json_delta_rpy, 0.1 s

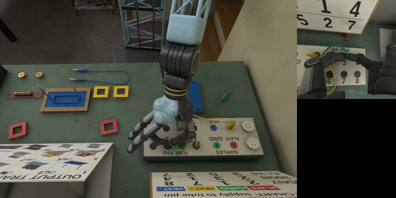R 970 227 94, 56 -1 -83, 12 -99 9, 4, tips 0 -16 156, 30 117 163, 0 11 157, -30 117 163. Camera 1130 193 678, -48 -7 -88, -12 99 -2

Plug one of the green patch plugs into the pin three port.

{"arm": {"position": {"x": -6.4, "y": 0.3, "z": 9.8}, "grip": 0.22, "thumb": {"thumb_x": 0.0, "thumb_y": -2.1, "thumb_z": 0.0}, "index": {"index_x": 0.0, "index_y": 2.5, "index_z": -2.3}, "middle": {"middle_x": 0.0, "middle_y": 2.4, "middle_z": -0.1}}}
